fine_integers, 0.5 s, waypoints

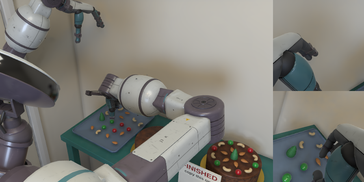R 752 201 926, 4 2 -100, 89 44 5, 21, tips 24 28 133, 25 84 135, 8 55 92. L 790 345 1289, 22 -1 -98, -97 12 -22, 119, tips 22 14 152, 30 -130 154, 6 -130 154. Camera -131 -520 1726, 71 48 -52, 55 -84 -2
75179,20091,92559,16439,26502,638,2065,2427,2849,13350,2539,8447,13514,846,5461,9249,79043,34475,128920,-19698,22235,-2288,11900,2152,1368,15190,2990,-12968,15357,580,-13018,15447

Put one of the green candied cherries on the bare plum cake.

75588,21339,88835,17130,26014,675,1660,2436,3179,13396,2544,8416,13461,845,5363,9280,79025,34484,128931,-19698,22237,-2301,11900,2153,1368,15190,2990,-12965,15358,580,-13014,15448
